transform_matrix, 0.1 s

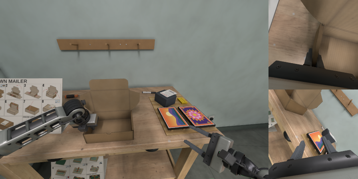R 375 -273 963, 87 43 -24, 41 -35 84, 58. L 505 200 901, 36 0 -93, 1 -100 0, 9. Base. Camera 131 -8 1330, 88 -7 -47, -8 -100 0
right matrix: -0.278 0.407 0.870 0.375 0.834 -0.347 0.429 -0.273 0.477 0.845 -0.243 0.963; gripper: 0.058
left matrix: 0.933 0.007 0.359 0.505 0.006 -1.000 0.002 0.200 0.359 0.001 -0.933 0.901; gripper: 0.009
base: 0.000 0.000 0.000

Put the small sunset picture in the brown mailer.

right matrix: -0.270 0.332 0.904 0.381 0.889 -0.274 0.366 -0.275 0.369 0.903 -0.221 0.960
left matrix: 0.934 0.006 0.358 0.505 0.006 -1.000 0.003 0.200 0.358 0.000 -0.934 0.901; gripper: 0.004
